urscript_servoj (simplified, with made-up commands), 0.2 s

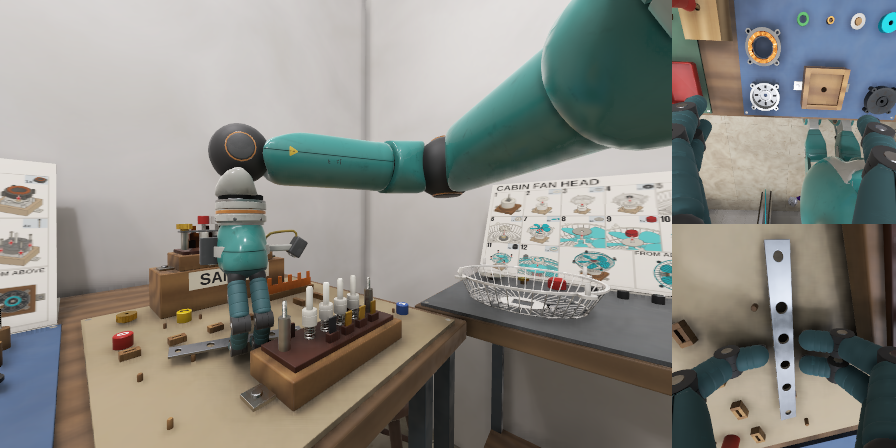R joints 88 70 -59 116 -92 91 81, 456 -207 3, -3 1 -100, -96 28 3, 23, tips 0 -21 129, 12 20 131, -12 19 131. L joints 142 90 -83 107 -60 106 -39, 423 285 272, 0 0 -100, 0 -100 0, 126, tips 0 75 145, 12 -74 147, -12 -74 147. Torso joints 388. Base. Head -46 1. Camera 159 -65 157, 70 -72 -2, -72 -70 0
right: servoj([1.5433, 1.2301, -1.0327, 2.0159, -1.6016, 1.5841, 1.4133])
right: rq_move(208)
right: set_thumb([0.000, -0.021, 0.129])
right: set_index([0.012, 0.020, 0.131])
right: set_middle([-0.012, 0.019, 0.131])
left: servoj([2.4837, 1.5741, -1.4558, 1.8749, -1.0438, 1.8586, -0.6735])
left: rq_move(0)
left: set_thumb([0.000, 0.075, 0.145])
left: set_index([0.012, -0.074, 0.147])
left: set_middle([-0.012, -0.074, 0.147])
set_torso([0.388])
set_base([0.000, 0.000, 0.0000])
set_head([-0.8012, 0.0230])

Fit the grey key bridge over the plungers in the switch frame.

right: servoj([1.5393, 1.2283, -1.0347, 2.0149, -1.6062, 1.5805, 1.4126])
right: set_thumb([0.000, -0.021, 0.130])
right: set_middle([-0.012, 0.020, 0.131])
set_base([0.000, 0.000, -0.0002])
set_head([-0.7988, 0.0248])
